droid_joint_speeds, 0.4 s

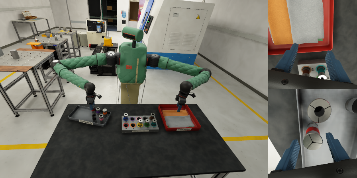R joints 75 75 -82 130 82 -87 -34, 567 -370 939, 0 0 -100, 100 -3 0, 54. L joints 86 66 -79 115 91 -96 -56, 687 366 1057, 0 0 -100, 97 -26 0, 56. Torso joints 673. Base. Camera 1454 -87 1747, -83 8 -56, 4 100 7

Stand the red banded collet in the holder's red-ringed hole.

[-0.05, -0.01, -0.02, -0.01, -0.05, 0.04, 0.00, 0.51, 0.00, 0.00, 0.00, 0.00, 0.00, 0.00, 0.00, 0.49, 0.000, 0.000, 0.000, 0.000]
